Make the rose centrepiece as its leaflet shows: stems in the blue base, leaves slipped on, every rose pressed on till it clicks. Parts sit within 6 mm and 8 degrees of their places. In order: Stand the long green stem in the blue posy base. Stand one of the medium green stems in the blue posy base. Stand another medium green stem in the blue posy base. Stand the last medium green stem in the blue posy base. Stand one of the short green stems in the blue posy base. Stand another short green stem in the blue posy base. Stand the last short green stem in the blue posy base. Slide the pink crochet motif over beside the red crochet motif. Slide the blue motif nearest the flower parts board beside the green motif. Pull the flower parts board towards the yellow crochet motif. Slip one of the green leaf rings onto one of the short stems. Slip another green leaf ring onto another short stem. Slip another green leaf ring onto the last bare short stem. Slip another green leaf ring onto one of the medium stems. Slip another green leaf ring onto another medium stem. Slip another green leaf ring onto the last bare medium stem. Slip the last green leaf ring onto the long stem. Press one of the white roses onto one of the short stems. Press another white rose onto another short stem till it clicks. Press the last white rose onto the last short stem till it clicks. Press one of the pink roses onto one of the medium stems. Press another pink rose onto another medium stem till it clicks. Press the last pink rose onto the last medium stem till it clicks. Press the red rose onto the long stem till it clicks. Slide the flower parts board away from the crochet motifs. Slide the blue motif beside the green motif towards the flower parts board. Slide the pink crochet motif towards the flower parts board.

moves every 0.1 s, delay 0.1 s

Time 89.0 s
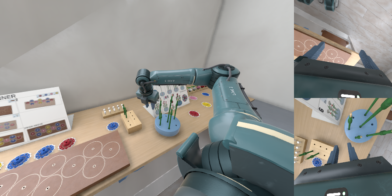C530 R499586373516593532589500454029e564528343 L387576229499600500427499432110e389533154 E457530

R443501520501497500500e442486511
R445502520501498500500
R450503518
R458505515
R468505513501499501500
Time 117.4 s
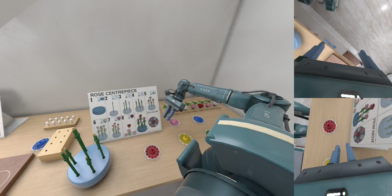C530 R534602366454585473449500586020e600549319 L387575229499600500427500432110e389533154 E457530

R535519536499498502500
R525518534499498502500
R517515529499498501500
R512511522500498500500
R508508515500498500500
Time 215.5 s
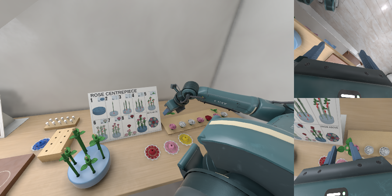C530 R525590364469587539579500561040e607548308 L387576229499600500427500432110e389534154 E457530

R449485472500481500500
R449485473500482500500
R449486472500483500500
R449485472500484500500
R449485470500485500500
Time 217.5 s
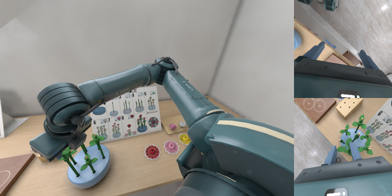C530 R436573297453587515531500595040e514524342 L387576229499600500427499432110e389534154 E457530

R493502499
R496501500
hold
hold
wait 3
R496500499
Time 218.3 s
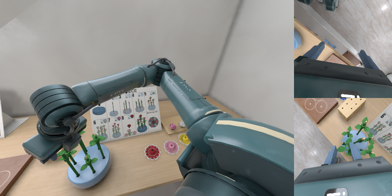C530 R434574297453587515530500595040e513525342 L387576229499600500427500432110e389534154 E457530

R492500498
R490501497500501500500
R489501497
R491501498
R495501499
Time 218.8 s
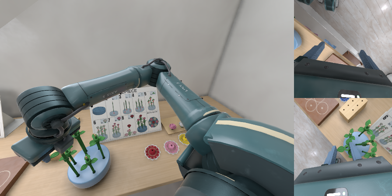C530 R429574296453587515531500595040e509525340 L387576229499600500427500432110e389534154 E457530

R497501500
R499502500
R500505499
R500508499
R500510500
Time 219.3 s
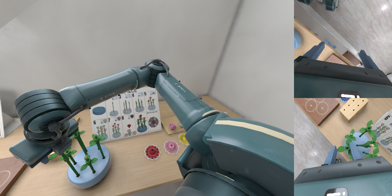C530 R428576296453587515531500595040e507526340 L387576229499600500427500432110e389534154 E457530

R500511500
R500512500
R500513500
R500513500
R500511500
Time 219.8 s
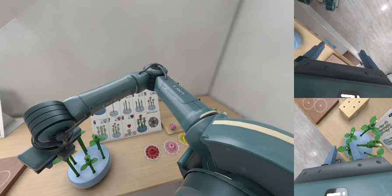C530 R428582296453587515531500595040e507529340 L387576229499600500427500432110e389534154 E457530

R500507500
R500504500
R500502500
hold
hold
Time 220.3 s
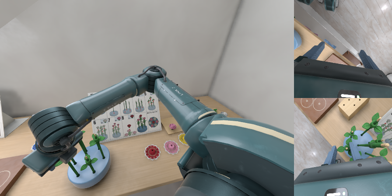C530 R428585296453587515531500595040e506531341 L387576229499600500427500432110e389534154 E457530

R500500500500501500510
R500500500500501500505
R500500500500500500500
hold
R501496500500500500507e502494500
R502489500
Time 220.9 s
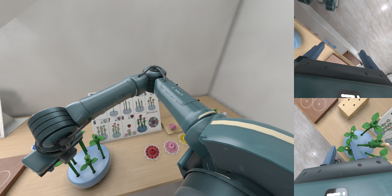C530 R428585296453587516532500595046e506530340 L387576229499600500427500432110e389534154 E457530

R507481502500503500500
R516474506500508501500
R529475515501515502500
R540480525501523502500
R547485531501528502500e534486506
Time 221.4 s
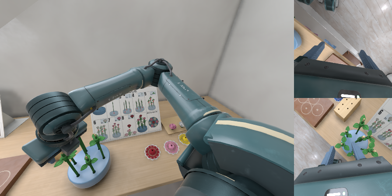C530 R438574300455586524547500588052e516523342 L387576229499600500427500432110e389534154 E457530

R549488534501529501500e536488505
R548491538502528501500e539494506
R547492541502526501500e543499505
R545493543501523500500e547504504
R543494545501519500500e550508501
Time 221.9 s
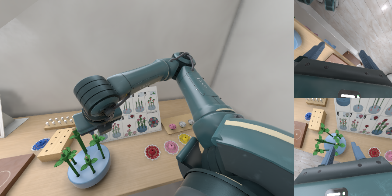C530 R463568320469584545584501555052e538521345 L387576229499600500427500432110e389535154 E457530

R541496547502516500500
R540498548502514500500
R540500547502511500500
R542501546502509500500
R545503543502508500500
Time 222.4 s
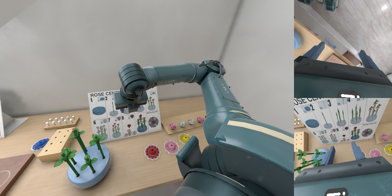C530 R485567345482582554595500532052e567531342 L387576229499600500427500432110e389534154 E457530

R548504538502508501500
R551506533503508500500
R553507529503509500500
R555508525502509500500
R557509522502509500500
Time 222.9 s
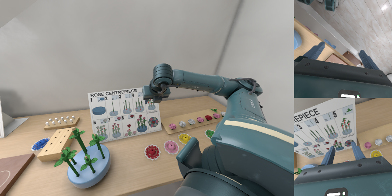C530 R512570364490580559599501516052e593544327 L387576229499600500427500432110e389534154 E457530

R557509520502509500500e533524460
R557510519502509500500e528524460
R557511518502510500500e523521461
R558512518502510500500e518517462
R557511519502510500500e514514466
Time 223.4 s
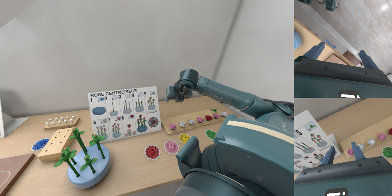C530 R540575374499578562600500501052e606553310 L387576229499600500427500432110e389534154 E457530

R557512520502510500500e510511471
R556513520502511499500e508509476
R556513520502511499500e506506480
R556513520502511500500e504505484
R556513520502511500500e503504488
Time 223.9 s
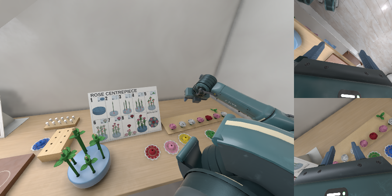C530 R574582386513576564598500480052e612560293 L387576229499600500427500432110e389534154 E457530

R557513520502511499500e501503493
R557513520502511499500e500502497
R557513520503511499500e499501502
R556513520502511499500e499501504
R553511519502511499500e498499509
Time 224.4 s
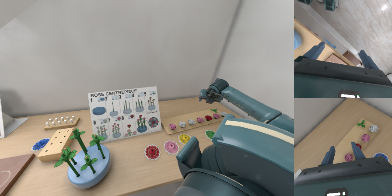C530 R605590396527573562592500461052e612561292 L387576229499600500427500432110e389535154 E457530

R549510518502511499500e497498512
R542509515502509499500e496499514
R533507512502507499500
R524505510501505500500
R515503507501504500500
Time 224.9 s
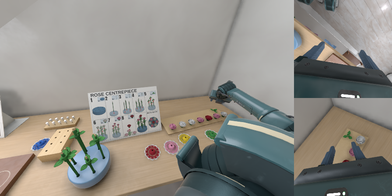C530 R629595404538571559584500446052e610560298 L387576229499600500427500432110e389534154 E457530

R509501505
R505501503
R503501502500501500500
hold
hold
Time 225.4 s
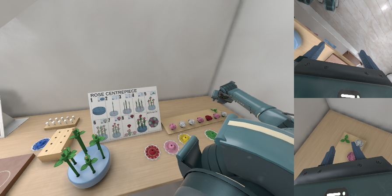C530 R633596406540571558582501443052e610559300 L387576229499600500427500432110e389534154 E457530

hold
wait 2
R500502500 L500502500
R500509500e500510500 L500509500e500508500
R500517500e500519500 L500518500e500517500
R500522500e500523499 L500522500e500522500
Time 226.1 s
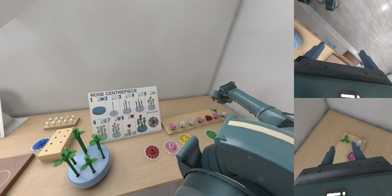C530 R633596406540571558582501443052e610559300 L387576229499600500427500432110e389534154 E457530

R500521500e500521500 L500521500e500521500
R500518500e500520500 L500517500e500519500
R500510500e500513500 L500510500e500512500
hold
hold
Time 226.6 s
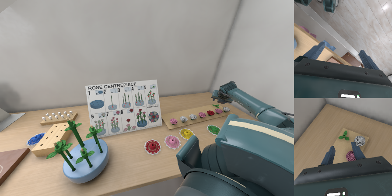C530 R633595406540571558582501443052e610560299 L387575229499600500427500432110e389534154 E457530

hold
hold
R503504504 L500500500
R506508509499500499500
R510512516
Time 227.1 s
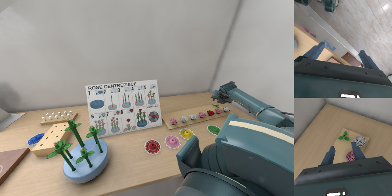C530 R634597408540571558582500443052e609559302 L387576229499600500427500432110e389534154 E457530

R513517521500499500500
R515520523
R515520522
R513517518500500500500
R511513514
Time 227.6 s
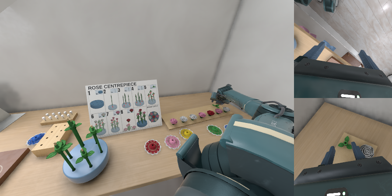C530 R641607418539572558583500444052e604555313 L387576229499600500427500432110e389534154 E457530

R508509510
R506505506
R504502503
R503501502
R501501502
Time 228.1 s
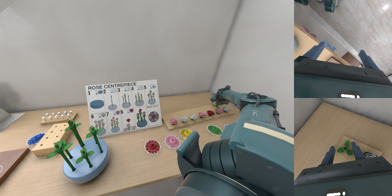C530 R644610422539572558583500444052e597551323 L387576229499600500427500432110e389534154 E457530

R500501501
hold
hold
hold
R498503502500497500500
R497505503500494500500
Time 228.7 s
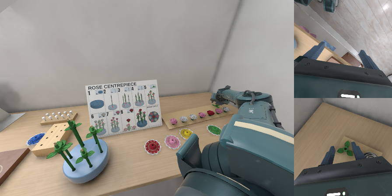C530 R644611423539572558583500444052e595549325 L387576229499600500427500432110e389534154 E457530

R497507503500494500500
R498509503500496500500
R499510502
R500509501
R500506500
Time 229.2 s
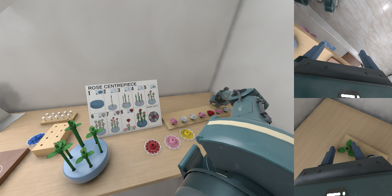C530 R644614424535572561587499451052e591548329 L387576229499600500427500432110e389534154 E457530

R500503500
hold
hold
hold
R500501500500500500460
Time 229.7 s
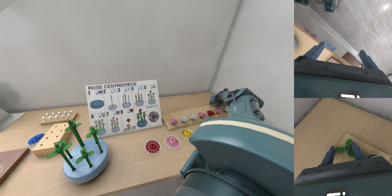C530 R644616424535571561587500450052e590549330 L387576229499600500427500432110e389534154 E457530

R500501500500500500460
R499501500500500500460
R499501501500500500460
hold
hold
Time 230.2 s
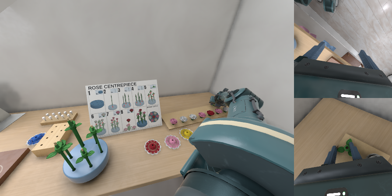C530 R644616424536571561587499450040e590549330 L387576229499600500427500432110e389534154 E457530

hold
hold
R499494499500499501500
R497488498
R493488495500497501500e524499477
R489490494500495500500e523500474
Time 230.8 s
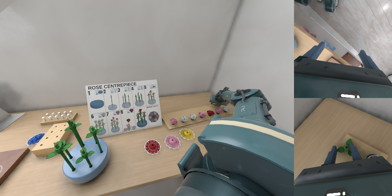C530 R642613423533572561588500452040e595549324 L387576229499600500427500432110e389534154 E457530

R488490494500494499500
R488489494500493499500
R485489493501492500500
R472487485500487500500
R457482478500480500500
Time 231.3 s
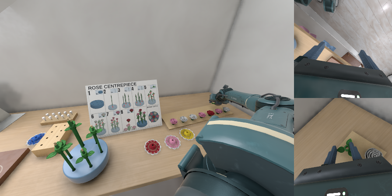C530 R632606418524572566594500467040e606548311 L387576229499600500427499432110e389534154 E457530

R450479473500475500500
R447481472500474501500
R447483471500474501500
R447484470500474500500e509506469
R447484469499473501500
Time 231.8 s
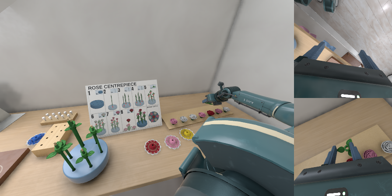C530 R605595403492571570599499512040e614548290 L387575229499600500427500432110e389534154 E457530

R447484469499473501500
R448485469499473501500e502507484
R448485468499473501500e501509488
R447485468500473501500e500507493
R447486468500472501500e500506497
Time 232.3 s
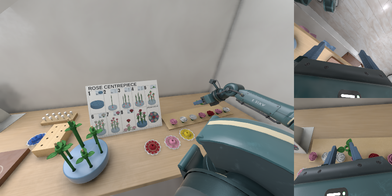C530 R577587386461571558582499557040e616552281 L387576229499600500427500432110e389534154 E457530

R447484470499470501500e499505505
R448484471499470501500e498503512
R447483474499470501500e497503518
R446483476499470501500e495502526
R446482478499470501500e493499532
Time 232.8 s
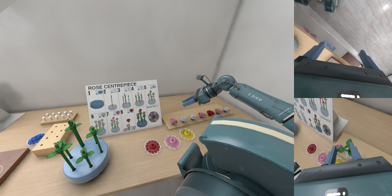C530 R550578371436572529541500591040e614553288 L387576229499600500427500432110e389534154 E457530

R445481478500471500500
R444481479500475500500
R444481479499480500500
R445481480499486501500
R445482479500490501500
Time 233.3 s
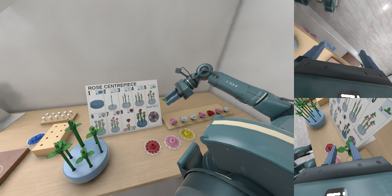C530 R523568361430572501502501600040e609550304 L387576229499600500427500432110e389534154 E457530

R446482478500495501500
R446483477
R446484475500502500500
R447485473500504500500
R449486471500507501500
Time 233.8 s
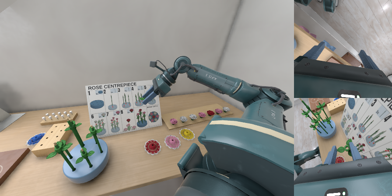C530 R490559346430572498498501600040e596544324 L387576229499600500427499432110e389534154 E457530

R450487469500509501500
R452489466500510500500e461484531
R454492462500510500500e454479530
R455493461500511501500e445475527
R456494461500510501500
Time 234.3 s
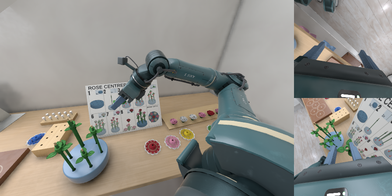C530 R464553327431572511516500599040e572534341 L387576229499600500427499432110e389534154 E457530

R458493464499509500500
R461493468499508500500
R468494475500506501500
R475495482500504501500e462483499
R482496489e474488497
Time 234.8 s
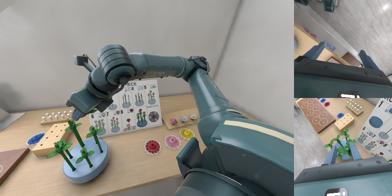C530 R445550312433571520528500596040e541522346 L387576229499600500427499432110e389534154 E457530

R488497493500501500500e483493498
R493499495e489496498
R496499497500501500500
R498499499
hold
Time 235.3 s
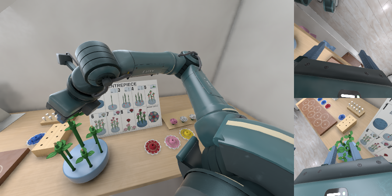C530 R441549309433571521530500595040e536519345 L387576229499600500427500432110e389534154 E457530

hold
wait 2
R495501500
R489501499
R485502499
R485502499500501500500
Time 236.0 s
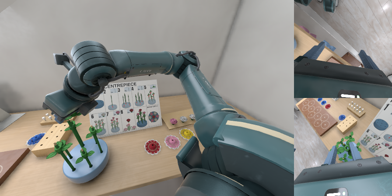C530 R439549309433571521530500595040e533519344 L387576229499600500427500432110e389534154 E457530

R488502499
R492501500
R496501500
R498502500
R499505500
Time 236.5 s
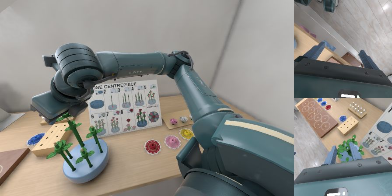C530 R433550309433572521531500595040e528519344 L387576229499600500427500432110e389534154 E457530

R500508500
R501510500
R500511500
R499513501
R498513502
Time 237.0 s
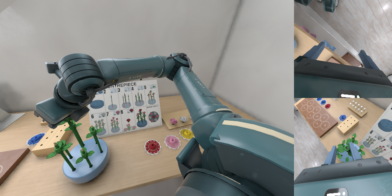C530 R433555309433572521531500595040e527522345 L387576229499600500427500432110e389534154 E457530

R498512503
R498511503
R499508502
R500505501
hold
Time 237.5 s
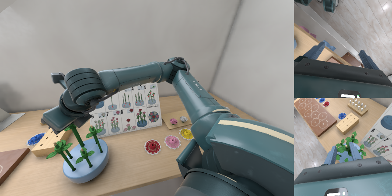C530 R432561310433571521531500595040e527525346 L387576229499600500427500432110e389534154 E457530

hold
hold
R500501500500500500510
R500501500500500500505
hold
hold
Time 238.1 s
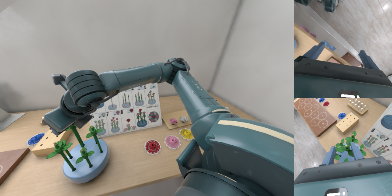C530 R433561310433571521531500595045e527525346 L387576229499600500427500432110e389534154 E457530

R500495500500500500507
R502488499e503491498
R509482502499499499503e513489499
R520480508
R533484517499498499500
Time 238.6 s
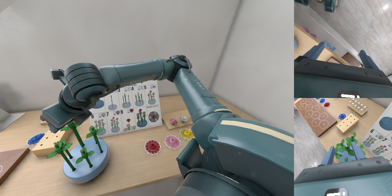C530 R435555311434572520530501595054e533522345 L387576229499600500427500432110e389534154 E457530

R545494525500497498500
R552501530500497498503
R553505531499498498500
R553507531499499498500
R553508531
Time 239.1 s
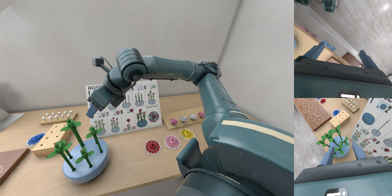C530 R460554325435574517526501597057e567532343 L387576229499600500427500432110e389534154 E457530

R553509530500501498500
R554510529500503497500
R554511529499506497504
R554512528499509498500
R554513527499512498504e536519459
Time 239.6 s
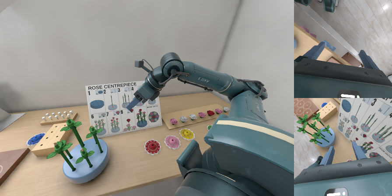C530 R490559341438576520532501595061e596544324 L387576229499600500427500432110e389534154 E457530

R555514525499514497500e530520460
R555514524499516497500e526519460
R555514523499518498500e522515459
R556515522499520498500e519513459
R556516521499521498500e515512461
